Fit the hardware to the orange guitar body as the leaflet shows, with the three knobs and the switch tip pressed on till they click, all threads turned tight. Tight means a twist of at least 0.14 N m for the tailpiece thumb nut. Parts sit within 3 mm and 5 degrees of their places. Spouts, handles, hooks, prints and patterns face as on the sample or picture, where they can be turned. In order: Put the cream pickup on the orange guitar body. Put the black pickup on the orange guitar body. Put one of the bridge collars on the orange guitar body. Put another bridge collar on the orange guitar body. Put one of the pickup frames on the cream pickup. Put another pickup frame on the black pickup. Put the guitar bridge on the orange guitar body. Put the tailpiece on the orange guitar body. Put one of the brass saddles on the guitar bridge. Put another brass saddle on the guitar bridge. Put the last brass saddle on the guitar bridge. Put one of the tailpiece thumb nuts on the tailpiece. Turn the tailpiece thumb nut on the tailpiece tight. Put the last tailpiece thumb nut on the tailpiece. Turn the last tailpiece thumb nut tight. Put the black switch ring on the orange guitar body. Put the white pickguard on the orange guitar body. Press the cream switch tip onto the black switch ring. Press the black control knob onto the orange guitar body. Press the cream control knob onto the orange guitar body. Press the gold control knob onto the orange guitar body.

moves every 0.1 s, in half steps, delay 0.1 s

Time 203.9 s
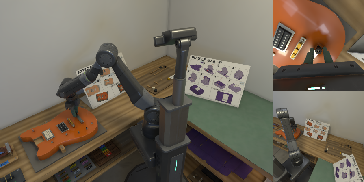C536 R389735511500600500507500600028e459619491

R503498500500390500500
R503498500500390500500
R503498500500390500500
R503500500499390501500
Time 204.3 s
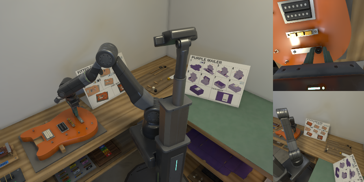C536 R389735511501600500431500572028e459619491

R503500500499390501500
R501498501500390500500
R500498500500390500500
R501498499500390500500
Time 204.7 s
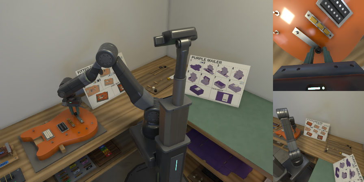C536 R389735512501600500400500497028e459619491

R503498500500390500500
R503498500500390500500
R503500500499390501500
R503500500499408501500
